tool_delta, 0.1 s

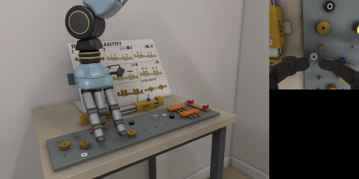R -125 233 537, 0 100 0, 47 0 -88, 16, tips 0 -21 158, 30 118 163, 0 19 160, -30 125 157. Camera 272, -1 26 97, 100 5 0

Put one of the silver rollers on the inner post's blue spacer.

R500500499500500501499t500500500i500507494m500499500r500499500
